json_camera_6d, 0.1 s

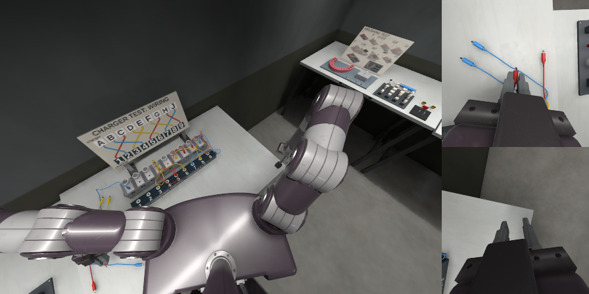R 351 31 836, 22 12 97, 88 40 -25, 32. L -514 499 659, 11 83 55, -92 29 -25, 11. Base. Camera 909, 0 -53 -85
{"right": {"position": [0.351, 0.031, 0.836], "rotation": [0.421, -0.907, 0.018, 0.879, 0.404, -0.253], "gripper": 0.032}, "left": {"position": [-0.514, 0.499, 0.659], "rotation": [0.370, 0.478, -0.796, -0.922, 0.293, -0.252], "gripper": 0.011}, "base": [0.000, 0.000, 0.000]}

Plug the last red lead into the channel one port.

{"right": {"position": [0.351, 0.031, 0.835], "rotation": [0.421, -0.907, 0.018, 0.879, 0.403, -0.253], "gripper": 0.032}, "left": {"position": [-0.502, 0.469, 0.670], "rotation": [0.327, 0.652, -0.684, -0.945, 0.236, -0.227], "gripper": 0.000}, "base": [0.000, 0.000, 0.000]}
